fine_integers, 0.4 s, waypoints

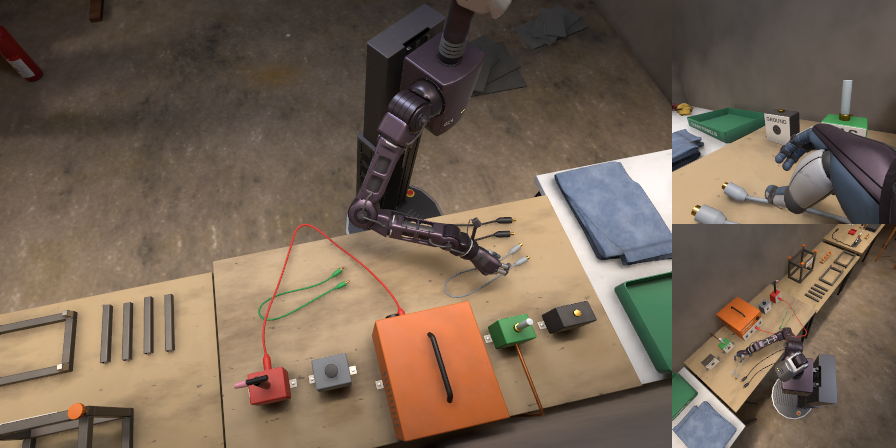R 502 -140 941, 32 68 -66, 95 -25 19, 26, tips 13 20 104, 20 59 105, 5 59 106, -8 34 55, -18 32 50. Base. Camera 520 -786 2123, -35 27 -90, 66 75 -3
50223,-13984,94076,-19823,-16603,-10521,2610,1282,2018,10411,2000,5894,10505,549,5883,10563,-822,3407,5543,-1797,3237,4971,0,0,0

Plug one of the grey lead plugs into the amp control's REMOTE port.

53562,-7037,89186,-20104,-16476,-10432,2648,1298,1996,10397,1997,5954,10496,552,5878,10566,-827,3372,5615,-1775,3237,4973,0,0,0
